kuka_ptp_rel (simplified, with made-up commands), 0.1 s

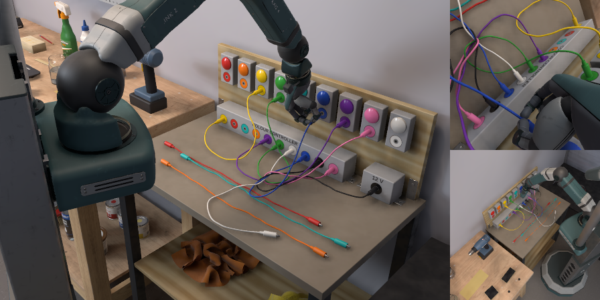R joints -20 54 85 21 -95, 659 179 1011, 51 -46 -73, -14 80 -59, 0, tips 17 36 106, 19 52 109, 6 45 62. Torso joints 824. Base. Camera -62 -852 1656, 35 79 -51, 91 -41 -1

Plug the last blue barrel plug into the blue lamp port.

PTP_REL {A1 -0.07, A2 0.65, A3 -1.66, A4 2.43, A5 0.06}
GRIP(0.2)
